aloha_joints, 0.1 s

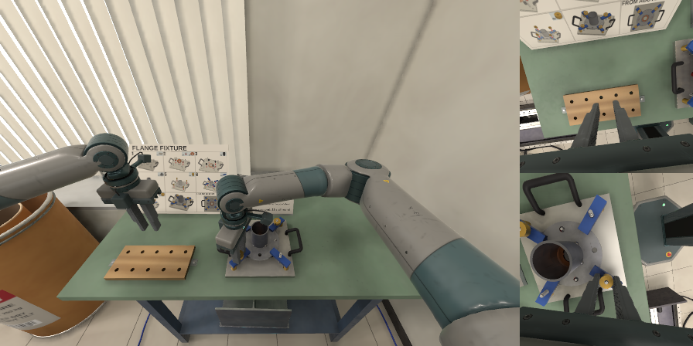R joints 83 8 -90 114 -97 92 36, 441 67 211, 0 1 -100, -94 35 0, 27. L joints 84 64 -76 124 93 -99 60, 485 342 296, 0 0 -100, 0 -100 0, 29. Torso joints 702. Base. Head 0 35. Camera 144 3 743, 81 0 -58, 0 -100 0
[1.471, 1.118, -1.324, 2.164, 1.618, -1.727, 1.044, 0.22, 1.446, 0.145, -1.570, 1.988, -1.693, 1.599, 0.624, 0.21, 0.702, 0.000, 0.000, 0.000, 0.000, 0.619]

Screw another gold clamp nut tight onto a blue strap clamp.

[1.471, 1.118, -1.324, 2.165, 1.617, -1.726, 1.044, 0.22, 1.437, 0.143, -1.561, 1.993, -1.706, 1.614, 0.890, 0.13, 0.702, 0.000, 0.000, 0.000, 0.001, 0.619]
